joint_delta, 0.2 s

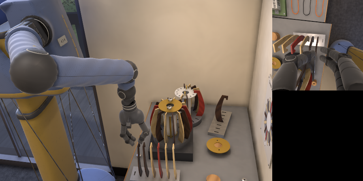R joints 110 59 -131 131 -64 -11 -21, 542 -349 231, 5 1 -100, -100 3 -5, 12, tips 0 -18 177, 15 16 178, -15 16 178. Torso joints 889. Base. Camera 779 -1311 1071, -19 84 -51, 98 16 -10

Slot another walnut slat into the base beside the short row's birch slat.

R495500503499500498499499t500500500i500500500m500500500 B500500500
